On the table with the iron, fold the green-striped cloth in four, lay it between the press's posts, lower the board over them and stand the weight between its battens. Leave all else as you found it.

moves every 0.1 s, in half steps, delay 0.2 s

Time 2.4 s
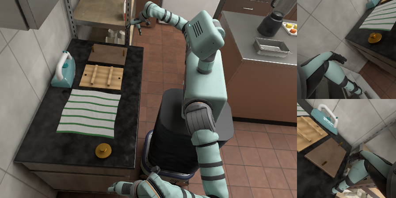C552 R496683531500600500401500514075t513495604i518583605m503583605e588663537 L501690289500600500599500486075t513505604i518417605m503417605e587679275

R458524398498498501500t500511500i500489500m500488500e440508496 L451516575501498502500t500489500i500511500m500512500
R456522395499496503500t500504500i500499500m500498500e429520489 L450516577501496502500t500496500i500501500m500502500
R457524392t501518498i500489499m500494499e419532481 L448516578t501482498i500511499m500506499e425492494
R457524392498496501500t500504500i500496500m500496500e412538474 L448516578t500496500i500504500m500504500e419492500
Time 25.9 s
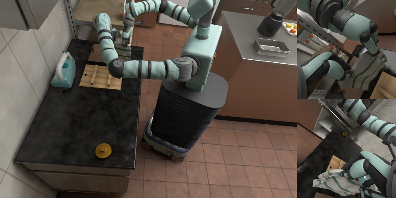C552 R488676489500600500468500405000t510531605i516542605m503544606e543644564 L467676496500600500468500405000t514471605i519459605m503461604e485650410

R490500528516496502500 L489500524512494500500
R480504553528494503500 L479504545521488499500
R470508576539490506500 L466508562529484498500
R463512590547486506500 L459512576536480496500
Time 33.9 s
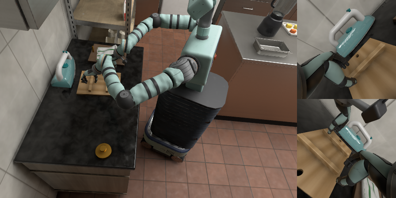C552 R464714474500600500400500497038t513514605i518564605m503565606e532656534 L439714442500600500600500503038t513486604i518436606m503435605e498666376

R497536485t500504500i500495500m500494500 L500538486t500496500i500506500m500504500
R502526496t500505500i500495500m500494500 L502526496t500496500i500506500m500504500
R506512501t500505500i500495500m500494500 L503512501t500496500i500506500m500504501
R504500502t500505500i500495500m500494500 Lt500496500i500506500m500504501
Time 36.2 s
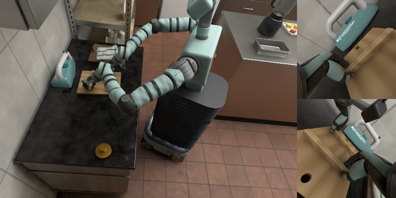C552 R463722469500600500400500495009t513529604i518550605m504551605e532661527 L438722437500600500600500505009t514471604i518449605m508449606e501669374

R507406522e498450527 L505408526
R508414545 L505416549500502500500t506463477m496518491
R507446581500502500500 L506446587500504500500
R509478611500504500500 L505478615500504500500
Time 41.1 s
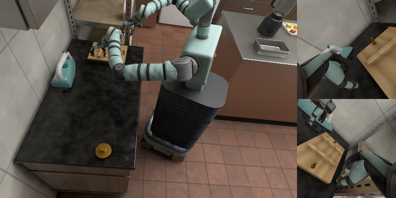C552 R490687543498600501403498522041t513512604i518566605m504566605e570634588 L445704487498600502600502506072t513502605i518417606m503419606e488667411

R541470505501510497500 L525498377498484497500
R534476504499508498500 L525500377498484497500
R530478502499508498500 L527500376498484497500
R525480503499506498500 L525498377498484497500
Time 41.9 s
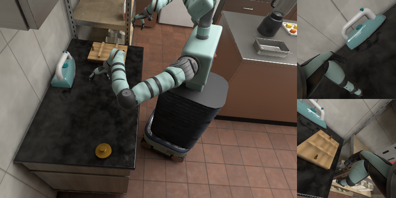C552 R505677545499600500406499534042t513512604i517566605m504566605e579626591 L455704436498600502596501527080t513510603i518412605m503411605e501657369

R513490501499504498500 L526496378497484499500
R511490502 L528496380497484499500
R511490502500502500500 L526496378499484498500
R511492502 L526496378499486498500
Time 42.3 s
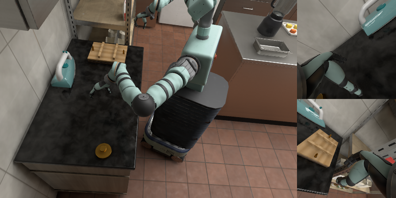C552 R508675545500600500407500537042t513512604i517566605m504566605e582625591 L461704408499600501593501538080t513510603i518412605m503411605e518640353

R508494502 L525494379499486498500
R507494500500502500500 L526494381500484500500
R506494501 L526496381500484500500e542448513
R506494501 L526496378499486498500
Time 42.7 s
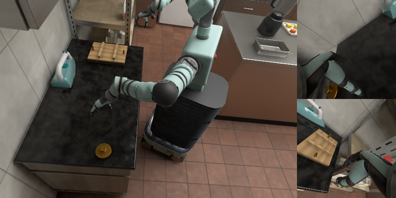C552 R510674545500600500408500538042t513512604i517566605m504566605e583624591 L467704378499600500587500549080t513510603i518412605m503411605e536612354

L526496381499486498500
R504496500 L526498388497486499500
L521500403497488499500
L515510438498492501500
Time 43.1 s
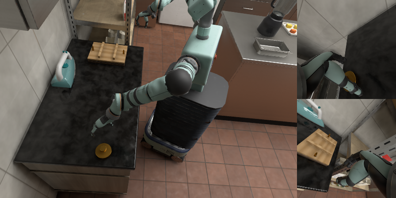C552 R510673545500600500408500539042t513512604i517566605m504566605e583623591 L472704354500600501582500557080t513510603i518412605m503411605e542606356

L509518473498496501500
L503512493500498500500
hold
R504496502
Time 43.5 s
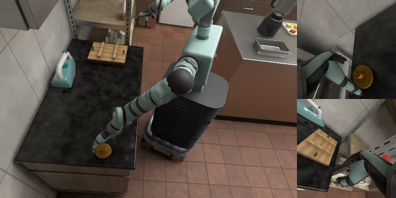C552 R511673545500600500408500539042t513512604i517566605m504566605e583623591 L475707339500600500578500562080t513510603i518412605m503411605e542607355

L504496502
L503498501t500494501i500503501m500502500
L499512503t500488501i500508501m500508500
R503498501 L498528504t500485501i500512501m500512500
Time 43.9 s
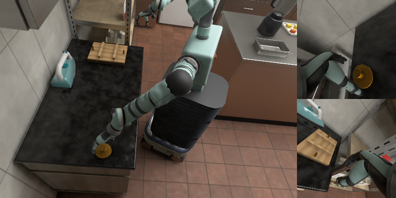C552 R511673545500600500408500539042t513512604i517566605m504566605e584623591 L475707339500600500578500563080t513510603i518412605m503411605e542607355

L498544501t500488500i500510500m500511500
L500552500t500489500i500509499m500512500
L501546502t500488500i500509500m500512500
L503534501498500501500t500486500i500510500m500512500
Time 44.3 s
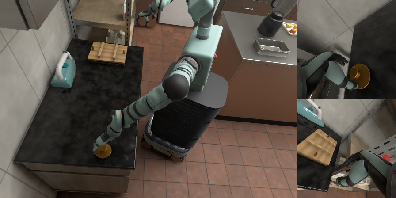C552 R511673545500600500408500539042t513512604i517566605m504566605e584623591 L474714340500600500578500563060t513496605i518424606m503422605e539612353

L504516502t500488500i500511500m500512500
Lt500489500i500512500m500512500
L503496501t500492500i500513500m500512500
Lt501491498i499508499m500504499
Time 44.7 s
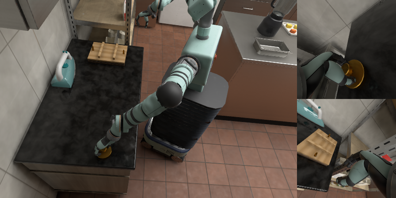C552 R511673545500600500408500539042t513512604i517566605m504566605e584623591 L474722340500600500578500563030t513480605i518437606m503438606e536618350

Lt502479492i499515495m500506497
Lt504468484i499521490m500508495
Li499520491
Lt504469483i499521491
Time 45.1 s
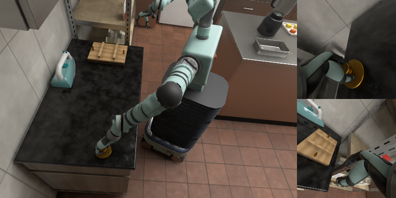C552 R511673545500600500408500539042t513512604i517566605m504566605e584623591 L474723340500600500578500563015t513474604i518444605m503447604e536619350

Lt503477489i498517494m501504499
Lt503479491i498516495m501503499
R504498502
Lt504478489i498518494m501505498
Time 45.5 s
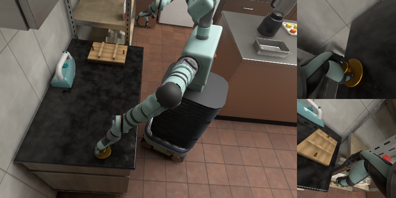C552 R511673545500600500408500539042t513512604i517566605m504566605e584623592 L474723340500600500578500563011t512470603i519445604m503448603e536619350

L504488502t504480491i498516495m501504499
L504478502
L503460501t504476488i499519493m500505498
L506432501t504472486i499522492m500506497
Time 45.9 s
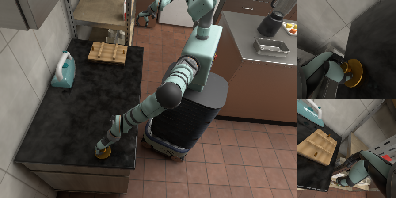C552 R511673545500600500408500539042t513512604i517566605m504566605e584623592 L474723340500600500578500563012t513471603i518444604m503448604e536618351

L504412507t504469483i499524490m500507496
L503396519500502500500
L499402539500504500500m501506497
L495438574500508500500
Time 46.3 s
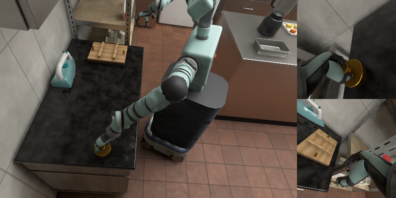C552 R511673545500600500408500539042t513512604i517566605m504566605e584623592 L474712340500600500578500563011t513471603i517444604m503449603e540610353

L492474605500512500500
L489490616500512500500
L489492619501512502500e476534482
L491492620501514502500t503471484i500523491e470546479
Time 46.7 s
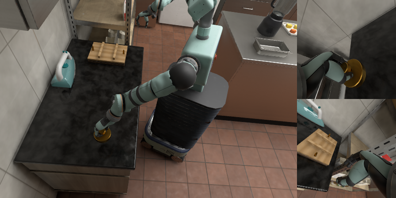C552 R511673545500600500408500539042t513512604i517566605m504566605e584623591 L472699355500600499581500558011t514470603i517444604m503449603e543603358

L492490621501514502500e456556480
L492490621500514500500e445574481
L491490620500514500500
L490492618503514501500t502470483i503524490m501508496
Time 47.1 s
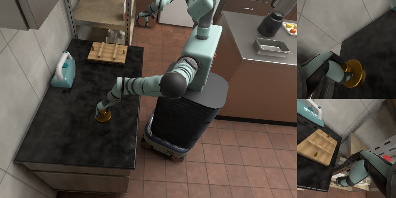C552 R511673545500600500408500539042t513512604i517566605m504566605e584623591 L469699381500600499587500550012t514471603i514444604m503448603e537612354

L489492616501512502500
L492492617500512500500
L491490620500514500500
L490490621501514502500
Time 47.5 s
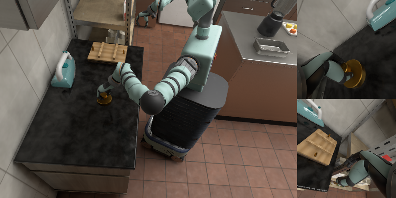C552 R510673545500600500408500539042t513512604i517566605m504566605e584623591 L467699408500600500591500542012t514471603i514444604m502448603e521637352

L491490620499514503500
L493490619499514503500t501470483
L493492619501514502500
L492492617500514500500
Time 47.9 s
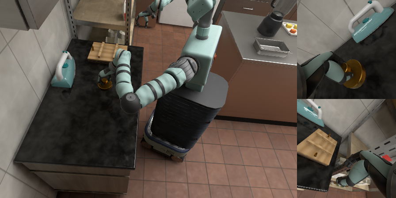C552 R510673545500600500408500539042t513512604i517566605m504566605e584623591 L464699434500600499595500532012t514471603i514444604m502448603e502657368

L492490617500512500500
L491490615501512502500
L493490614501514502500t501470483i503524490
L493490614503514501500
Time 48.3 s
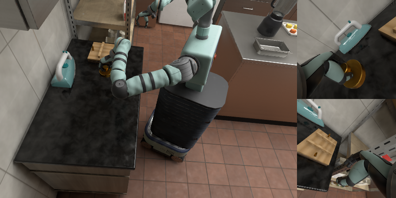C552 R511673545500600500408500539042t513512604i517566605m504566605e584623591 L461700464501600499598500521012t513471603i514445604m502448603e489664398

L491490612503512501500e500522607
L490490614502512503500e507518607
L491492615502514503500t504470484i500522491e512502607
L490492614501514502500e518490605
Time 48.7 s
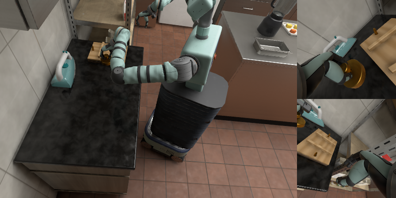C552 R511673545500600500408500539042t513512604i517566605m504566605e584623591 L458700487501600499599499512012t510471602i517445604m503447603e488667416

L490492611503512501500e527484604
L491502596504510502500e531484592
L492512576502510503500e533488577
L494518542e524498544
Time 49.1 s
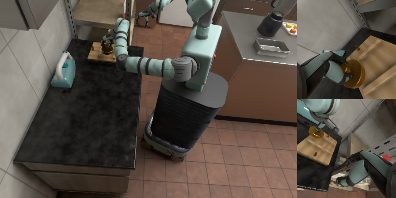C552 R511673546500600500408500539042t513512604i517566605m504566605e584623591 L456701517501600499600499502012t509471602i517445604m503447603e494665446

L498518511e510506515
L497508495t506470484m501510495e503506501
L497496492e502502496
Le502496499
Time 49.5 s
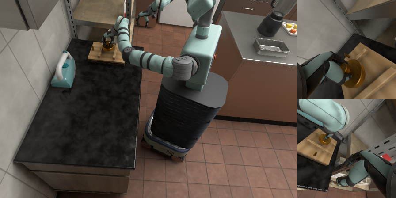C552 R511673546500600500408500539042t513512604i517566605m504566605e584623591 L455706526501600499600499498012t509471602i517445604m503447603e497665452

L504492495
hold
Lt507470484
hold
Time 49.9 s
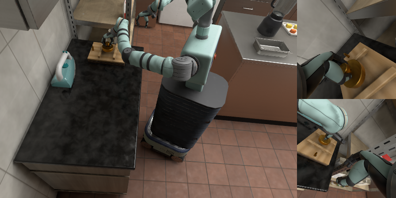C552 R511673546500600500408500539042t513512604i517566605m504566605e584623591 L455707526500600499600500498012t509471602i517445604m503447603e497665452

L501488494
L502488492
L502490492
hold
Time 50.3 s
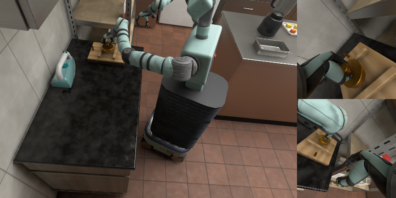C552 R511673546500600500408500539042t513512604i517566605m504566605e584623591 L454707525500600499600500498012t510471602i517445604m503447603e497665452

hold
Lt508470484m501510495
L508492502
L512498507
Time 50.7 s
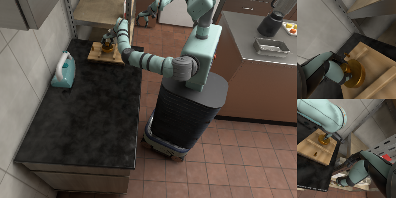C552 R511673546500600500408500539042t513512604i517566605m504566605e584623591 L454707525500600499600500498012t510471602i517445604m503447603e497666451

L510506505
L508510502
L504512500
L502512496
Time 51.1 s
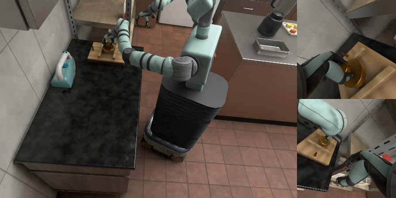C552 R511673546500600500408500539042t513512604i517566605m504566605e584623591 L456710526500600499600500498012t512471602i517445604m503448603e498667453

L502510496
L502506496
L504500495
hold
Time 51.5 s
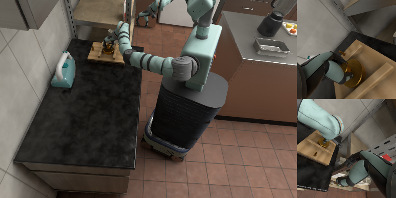C552 R511673546500600500408500539042t513512604i517566605m504566605e584623591 L456714527500600499600500498012t512471602i517445604m503448603e499669453

hold
hold
L502496496t502483494i500512497m500505498
Lt500499500i500501500m500501500
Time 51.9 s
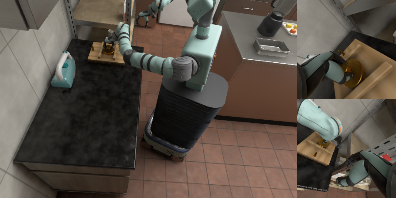C552 R511673546500600500408500539042t513512604i517566605m504566605e584623591 L456715527500600499600500498012t512471603i517445604m503448603e499669453

Lt500501500i500499500m500499500
Lt500501500i500498500m500498500
Lt500501500i500498500m500497500
L502494499t500502500i500498500m500497500
L503484498t500513501i500490501m500489501
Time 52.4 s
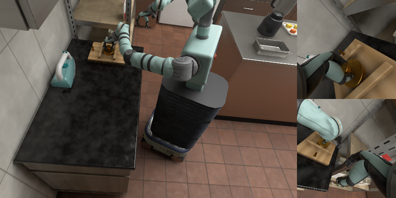C552 R511673546500600500408500539042t513512604i517566605m504566605e584623591 L456715527500600499600500498016t512473603i517443604m503446603e499669453

L502472496t501522501i500481501m501481501
L504450495t501520500i500479500m501480500
L510430494t500510500i500489500m501488500
L523416488t500502500i501500500m500499500e485468488
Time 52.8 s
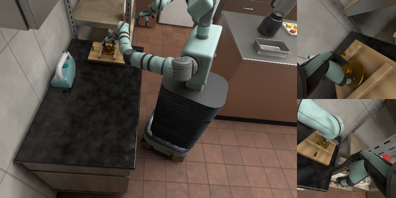C552 R511673546500600500408500539042t513512604i517566605m504566605e584623591 L456711527500600499600500498045t513488604i517429605m503431605e498667453

L537412481i500507501m500504501e482468483
L546426475i500506500e485478481
L546442475
L536460482
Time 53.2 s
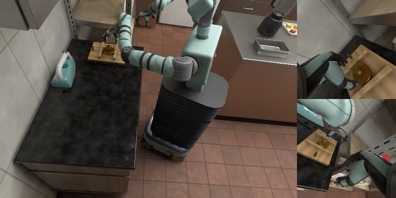C552 R511673546500600500408500539042t513512604i517566605m504566605e584623591 L462694524499600500600501498054t513494604i518426605m504427605e494661449

L523476488
L512488492
hold
hold
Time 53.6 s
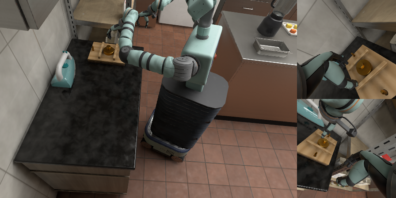C552 R511673546500600500408500539042t513512604i517566605m504566605e584623591 L468686521500600500600500498052t513493604i517428605m504428605e493659447

hold
hold
L503496498
L504498500
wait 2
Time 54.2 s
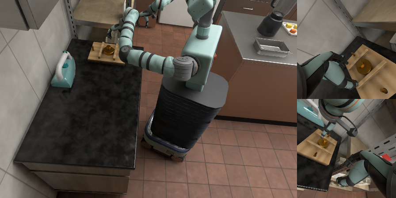C552 R511673546500600500408500539042t513512604i517566605m504566605e584623591 L469686521500600499600500498052t513493604i517428605m504428605e493659447

hold
hold
hold
hold
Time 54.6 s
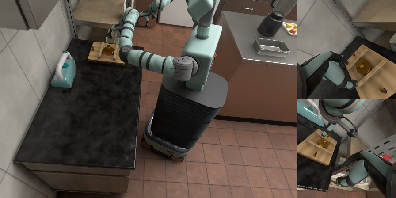C552 R511673546500600500408500539042t513512604i517566605m504566605e584623591 L469687521500600499600500498052t513493604i517428605m504428605e493659447

hold
hold
hold
hold
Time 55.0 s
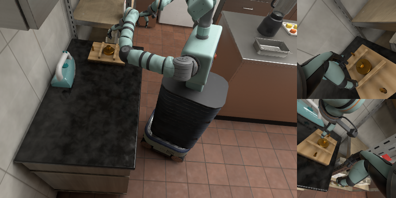C552 R511673546500600500408500539042t513512604i517566605m504566605e584623591 L469687521500600499600500498052t513493604i517428605m504428605e493659447

done
